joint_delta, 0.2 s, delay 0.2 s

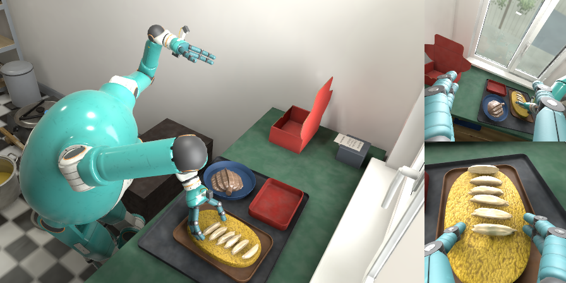R joints 137 42 -124 130 -111 83 66, 447 -184 47, 48 -47 -75, -64 -77 7, 100, tips 0 -61 145, 12 57 147, -12 57 147. L joints 15 69 76 138 -76 72 -53, 362 322 410, 85 -49 -18, -42 -84 34, 126, tips 0 75 145, 12 -74 147, -12 -74 147. Torso joints 401. Base. Camera 439 -921 986, -1 79 -62, 100 6 6

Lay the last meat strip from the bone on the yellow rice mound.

R538522535493564506458494t500504501i500498500m500497500 B500500500
